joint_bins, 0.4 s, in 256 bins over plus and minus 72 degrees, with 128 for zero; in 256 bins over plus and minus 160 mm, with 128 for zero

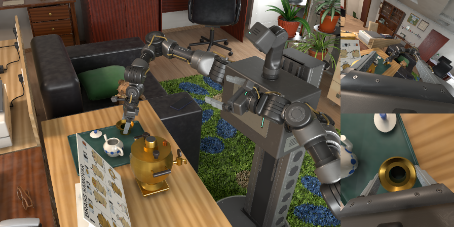R joints 111 71 -125 115 -65 -16 -28, 466 -501 45, 27 -11 -96, -36 -93 0, 89. L joints 98 51 -45 142 -39 -1 -32, 362 60 503, 25 -97 -7, -93 -26 28, 110. Torso joints 642. Base. Camera 1052 829 1094, -45 -70 -56, -84 54 1

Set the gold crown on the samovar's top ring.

130 128 129 129 126 129 129 181 128 128 128 128 128 128 128 255 128 128 128 128
